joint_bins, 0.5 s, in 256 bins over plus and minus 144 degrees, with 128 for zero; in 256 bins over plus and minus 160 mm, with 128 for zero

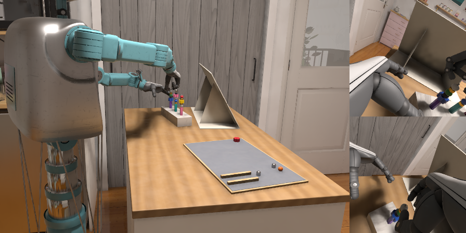R joints 85 -6 -89 47 62 -52 51, 619 98 139, -4 17 -98, 97 23 0, 13, tips 17 27 106, 17 67 108, 6 43 73. L joints 52 14 3 35 77 -68 -6, 635 193 94, -8 -92 -37, -99 4 12, 96, tips 15 12 123, 21 -106 124, 4 -106 125. Torso joints 381. Base. Camera -360 -1256 463, 57 77 -27, 81 -59 2

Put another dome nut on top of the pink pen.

133 132 128 137 127 121 138 35 128 128 128 128 128 128 128 128 129 128 128 128 128 128 128 128 255 128 128 128 128 128 128 128 128 128 128 128 128 128
